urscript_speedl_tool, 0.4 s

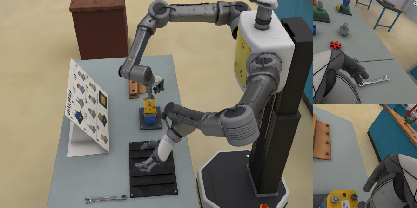R -49 1144 1359, 1 100 0, 53 0 85, 9, tips 17 32 123, 18 69 124, 7 47 80, -11 43 71. L -97 1122 950, -78 59 23, 13 -21 97, 68, tips 12 -9 134, 26 -93 135, 7 -93 135, -11 -44 71. Base. Camera 1279, -2 66 75, 100 3 0

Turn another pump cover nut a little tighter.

speedl(in_tool([-0.007, -0.086, -0.004, 0.00, 0.01, -1.17]), a=5) # right
rq_move(231) # right
set_thumb([0.000, 0.000, 0.000]) # right
set_index([0.000, 0.000, 0.000]) # right
set_middle([0.000, 0.000, 0.000]) # right
set_ring([0.000, 0.000, 0.000]) # right
speedl(in_tool([0.000, 0.000, 0.000, 0.00, 0.00, 0.00]), a=5) # left
rq_move(88) # left
set_thumb([0.000, 0.000, 0.000]) # left
set_index([0.000, 0.000, 0.000]) # left
set_middle([0.000, 0.000, 0.000]) # left
set_ring([0.000, 0.000, 0.000]) # left
set_base([0.000, 0.000, 0.000])
